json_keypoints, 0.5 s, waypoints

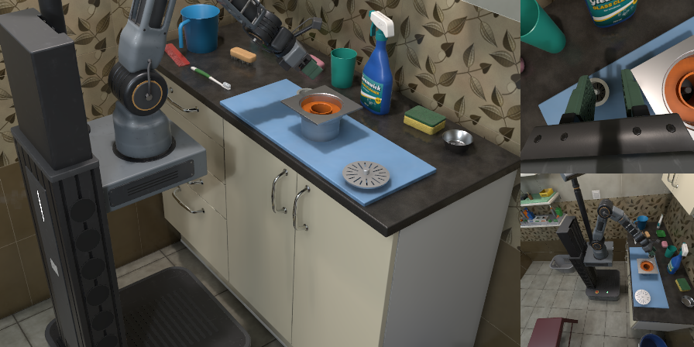R 538 -71 133, 66 -26 -70, -35 -94 1, 36. Base. Camera -567 -1389 965, 48 67 -56, 82 -58 0
{"arm": {"points": [458.7, -40.0, 217.7, 547.8, -44.3, 132.8, 528.3, -96.9, 133.5]}, "base": [0.0, 0.0, 0.000]}

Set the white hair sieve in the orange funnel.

{"arm": {"points": [480.7, 11.1, 188.3, 569.3, -17.0, 107.5, 537.0, -62.8, 107.5]}}
